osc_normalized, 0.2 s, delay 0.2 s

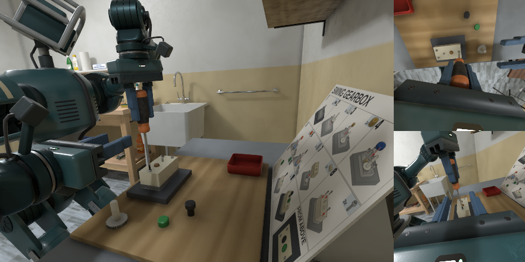R 410 -261 1050, 17 98 0, 98 -17 -1, 46. L 419 -148 1080, 2 -1 -100, -49 -87 0, 29. Base. Camera 641 -580 1159, -20 94 -26, 98 20 -6

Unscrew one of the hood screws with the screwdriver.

[0.000, 0.000, 0.000, 0.000, 0.000, 0.000, 0.16, 0.004, 0.003, -0.006, 0.015, -0.004, 0.669, 0.99, 0.000, 0.000, 0.000]
